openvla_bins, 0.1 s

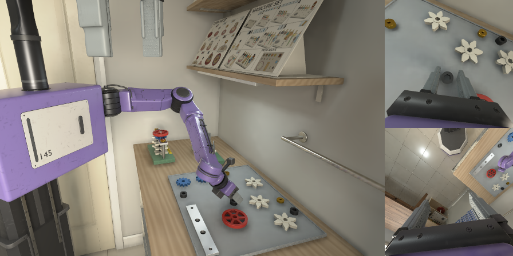R -79 -103 288, -1 95 30, 39 -28 88, 94. L 168 274 900, 53 63 57, 55 26 -80, 41. Base. Camera 572, 1 -95 -30

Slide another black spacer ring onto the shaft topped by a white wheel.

128 128 128 128 128 128 255 128 129 128 128 128 128 111 128 128 128
